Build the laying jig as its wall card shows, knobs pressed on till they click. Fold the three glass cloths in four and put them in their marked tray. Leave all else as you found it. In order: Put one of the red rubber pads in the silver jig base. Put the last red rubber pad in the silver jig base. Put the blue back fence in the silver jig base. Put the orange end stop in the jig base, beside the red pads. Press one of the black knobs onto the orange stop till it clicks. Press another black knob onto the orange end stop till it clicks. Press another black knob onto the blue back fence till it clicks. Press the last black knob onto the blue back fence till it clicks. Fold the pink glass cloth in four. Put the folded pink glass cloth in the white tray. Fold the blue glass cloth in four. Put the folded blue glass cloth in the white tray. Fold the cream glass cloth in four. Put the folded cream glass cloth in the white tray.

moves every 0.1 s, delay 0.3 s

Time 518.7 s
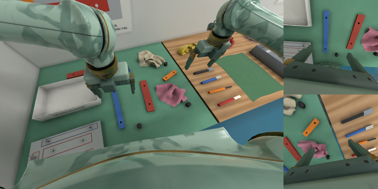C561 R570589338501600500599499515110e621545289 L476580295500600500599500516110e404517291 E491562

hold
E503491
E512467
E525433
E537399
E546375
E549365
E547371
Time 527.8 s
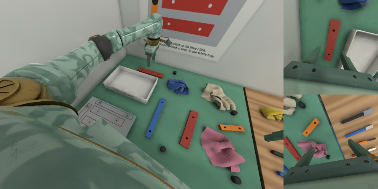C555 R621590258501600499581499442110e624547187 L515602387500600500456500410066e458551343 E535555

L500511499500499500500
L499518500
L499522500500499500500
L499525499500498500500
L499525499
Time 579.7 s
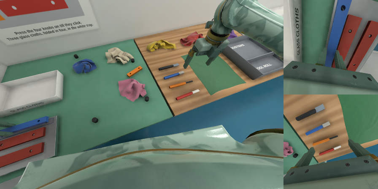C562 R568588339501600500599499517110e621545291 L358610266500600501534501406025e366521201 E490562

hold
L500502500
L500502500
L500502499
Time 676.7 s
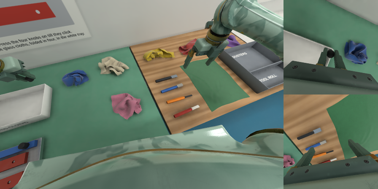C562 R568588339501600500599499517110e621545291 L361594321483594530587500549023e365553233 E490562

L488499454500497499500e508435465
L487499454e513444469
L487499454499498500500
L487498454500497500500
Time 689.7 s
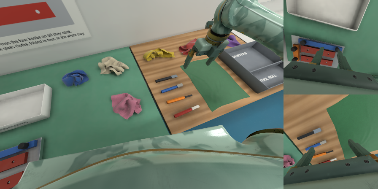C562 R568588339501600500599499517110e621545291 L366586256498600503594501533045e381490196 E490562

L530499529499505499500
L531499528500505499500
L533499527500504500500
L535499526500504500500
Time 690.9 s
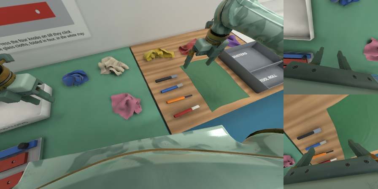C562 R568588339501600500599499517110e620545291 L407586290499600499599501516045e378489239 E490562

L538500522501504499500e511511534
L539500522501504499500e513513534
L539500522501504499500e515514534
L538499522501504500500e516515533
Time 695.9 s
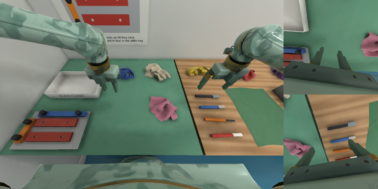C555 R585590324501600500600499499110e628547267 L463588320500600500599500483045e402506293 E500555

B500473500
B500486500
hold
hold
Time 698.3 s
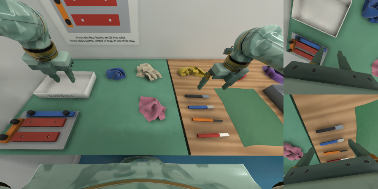C555 R585590324501600500600499500110e628547267 L415574321479597508596519519045e382496268 E500555

L465506468498488496500
L476513470497491494500
L488518474497494493500
L499521478497497492500e486537480
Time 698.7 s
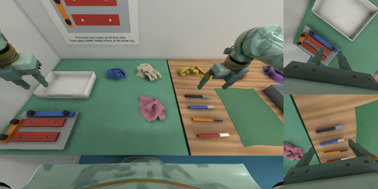C555 R585590324501600500600499500110e628547267 L395572310480598505591517538045e371501249 E500555

L508523482497500491500e489541488
L517524487497504491500e491543495
L524522493497507491500e494545504
L530519497498510492500
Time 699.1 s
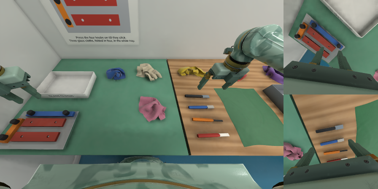C555 R585590324501600500600499500110e628547267 L391580300492600500589507544045e363516237 E500555

L533515501499512494500e500537518
L535511503499514495500e503534523
L536507506500515496500e506529528
L533505506501515498500e508520529
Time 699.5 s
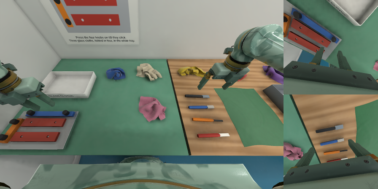C555 R585590323501600500600499500110e628547267 L402589298504600497594497534045e361533237 E500555

L531502506501516500500e508516529
L528499506502515501500e509509529
L525498506502513502500e509505527
L522497505502512502500e509503524
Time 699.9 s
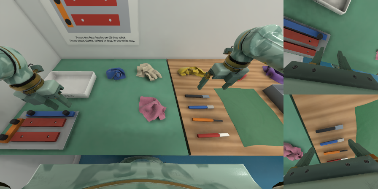C555 R585590324501600500600499500110e628547267 L416592300507600496599493512045e363546248 E500555

L518497504502511502500e509501521
L514497503502510502500e507499517
L510497502502508502500e507499514
L507497501501505502500e505500510
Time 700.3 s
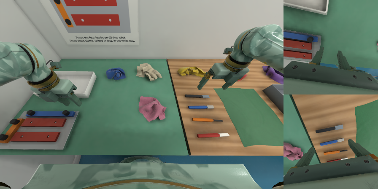C555 R585590324501600500600499499110e628547267 L426591303504600498600496493045e367549260 E500555

L504498501501503501500e503499506
hold
hold
hold
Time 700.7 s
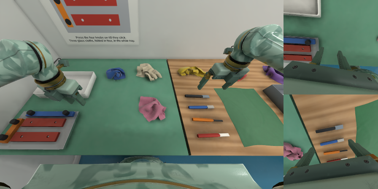C555 R585590324501600500600499500110e628547267 L430590304500600499599500483045e369548266 E500555

L509501499500500500491
L519503500
L529505502500501500500
L537506502500502500500
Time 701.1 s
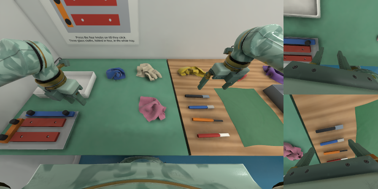C555 R585590323501600500600499500110e628547267 L431590304500600500598500482045e370548266 E500555

L541506502500502500500
L542507502500502500500
L541507502501502500500e532510531
L541507501501502500500e534510528
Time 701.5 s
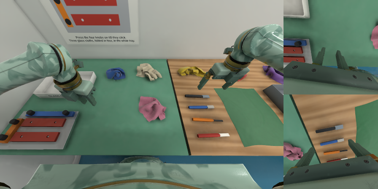C555 R585590323501600500600499500110e628547267 L444593304500600500598500480036e376550276 E500555

L542508500500502499500e535509526
L541508499500502499500e535508523
L540509498e536509520
L540509496500502499500e537509517
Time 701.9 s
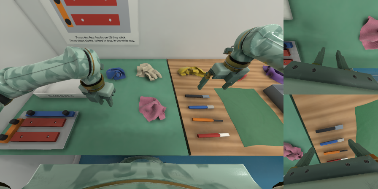C555 R585590324501600500600499500110e628547267 L462596305499600500597501477036e390554290 E500555

L540510494e537510514
L540511493e538510512
L539512492501501500500e538510510
L539512491e538511507
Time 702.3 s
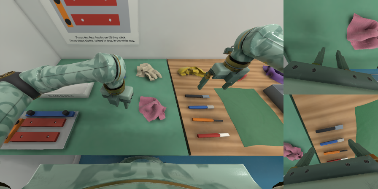C555 R585590324501600500600499500110e628547267 L479600304500600500597500475036e406557299 E500555

L539512491500501499500e538512504
L538512491500501499500e537512502
L531510492
L522507494500501499500
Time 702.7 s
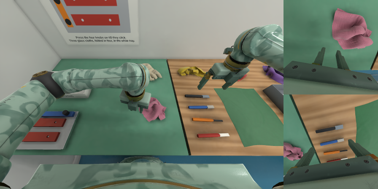C555 R585590324501600500600499500110e628547267 L495605301499600500597501474036e422561304 E500555

L512504497
hold
hold
hold
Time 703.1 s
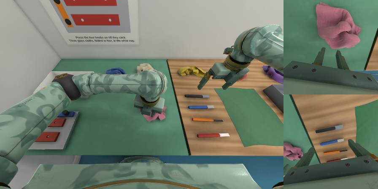C555 R585590323501600500600499500110e628547267 L507609298499600500596501472036e435564304 E500555

hold
L501504500500499500500
L503509501500498500500
L505514502500496500500
L505518502500495500500
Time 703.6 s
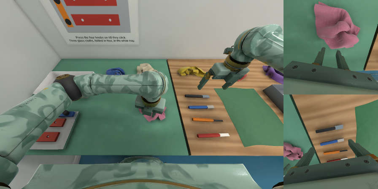C555 R585590324501600500600499500110e628547267 L508609298500600500596500472036e436565304 E500555

L505520502501495500500e504518491
L504521501501496500500
L503517500
L501512500
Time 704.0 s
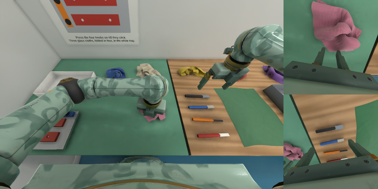C555 R585590323501600500600499500110e628547267 L509615299500600500597500477036e438568302 E500555

L500506500
hold
hold
hold
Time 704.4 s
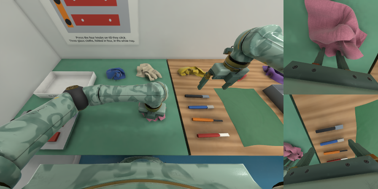C555 R585590324501600500600499499110e628547267 L511622299500600500598501481036e439575299 E500555

hold
L500500500
L500501500
L500502500
L500503500
hold
L500502500
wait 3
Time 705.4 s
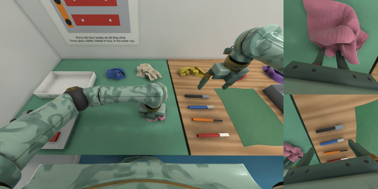C555 R585590324501600500600499500110e628547267 L511623300500600500598500480036e439575299 E500555

hold
L500502500500500500497
hold
L500501500500500500497
hold
L499502500500499500497
hold
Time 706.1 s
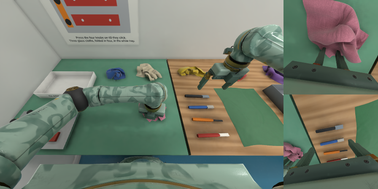C555 R585590324501600500600499500110e628547267 L511623299500600500598500480031e438575299 E500555

L499502500500500501497
hold
L499501500500500500497
hold
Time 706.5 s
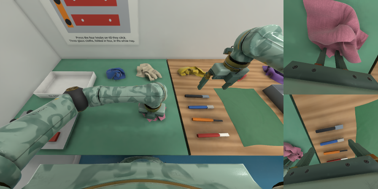C555 R585590324501600500600499500110e628547267 L511623300500600500598500481026e438576299 E500555

L499502499500500500497
hold
L499502499500500501497
hold
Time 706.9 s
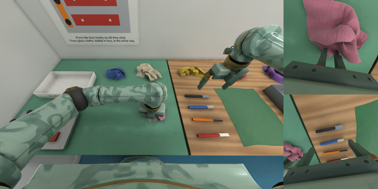C555 R585590324501600500600499500110e628547267 L511623299500600500598500481020e438575299 E500555

L499502500500500500497
hold
L499502500500500501497
hold
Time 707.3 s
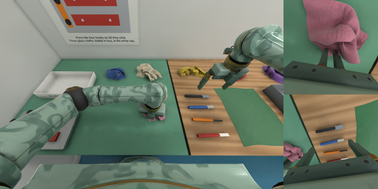C555 R585590324501600500600499500110e628547267 L511623299500600500598500481015e438575299 E500555

L499502500500500500497
hold
L499502500501500500497
hold
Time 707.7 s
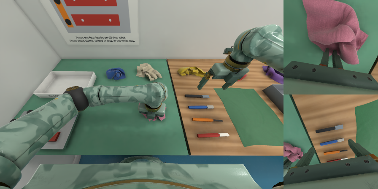C555 R585590324501600500600499500110e628547267 L511623299500600500598500481010e439575299 E500555

L499502500500500501497
hold
hold
L499501500
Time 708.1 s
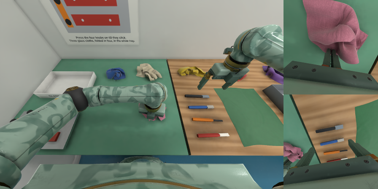C555 R585590324501600500600499500110e628547267 L511623300500600500598500480000e438575299 E500555

hold
L499502499
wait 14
L497496499500501500500
L494492498500503500500
L490486496500504500500
L486483496500506500500
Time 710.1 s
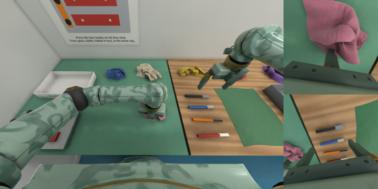C555 R585590324501600500600499500110e628547267 L511623299500600500598500480000e438575299 E500555

L481486496500507500500
L482493497500506501500
L490497498
hold
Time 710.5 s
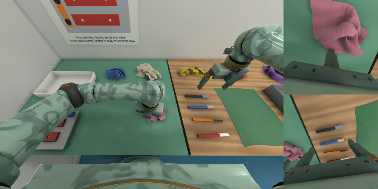C555 R585590324501600500600499500110e628547267 L507618298500600500597500475000e435571301 E500555

L500500500500500500500
hold
hold
L504500502500497500540
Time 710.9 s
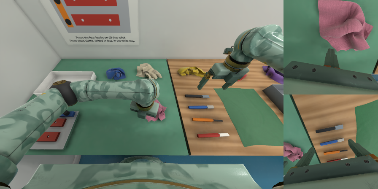C555 R585590324501600500600499499110e628547267 L502616298500600500595500470000e430570301 E500555

L509500504500493500540
L514500506500488500540
L516502508500486500521
L513507507500488500500
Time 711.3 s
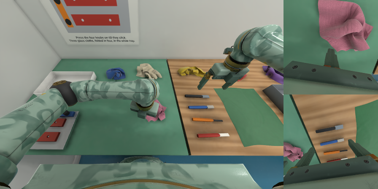C555 R585590324501600500600499500110e628547267 L503616298500600500596500471000e431570302 E500555

L508512504500493499500
L504513501500497499500
L501510500
L500506500
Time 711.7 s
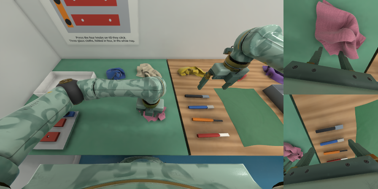C555 R585590324501600500600499500110e628547267 L508617301499600500599501486052e437569302 E500555

hold
hold
hold
hold
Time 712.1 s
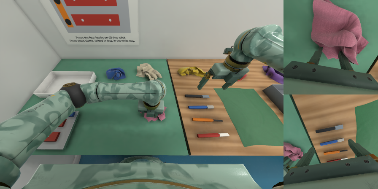C555 R585590324501600500600499500110e628547267 L509622301500600500600500491052e437572301 E500555

hold
L500501500
L500503500
L500503499
L500503499
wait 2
